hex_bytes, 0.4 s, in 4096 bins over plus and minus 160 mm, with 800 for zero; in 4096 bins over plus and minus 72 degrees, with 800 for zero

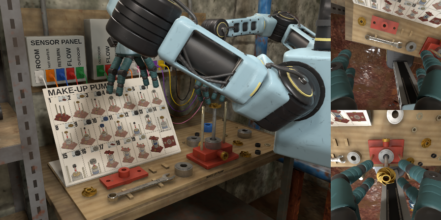R 153 236 948, 0 100 -1, 82 1 57, 41, tips 18 -28 131, 19 29 131, -19 30 132, -19 -30 132. L -84 157 765, 0 100 0, 65 0 76, 112, tips 19 66 131, 19 -66 131, -19 -66 131, -19 66 131. Base. Camera 464, 0 28 96, 100 0 0

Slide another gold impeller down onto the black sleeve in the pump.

80B80181F7F47A8800D7E80089C8098007658018007558028008AB801800800800800800800000800800800800800800800800800800800800800800800
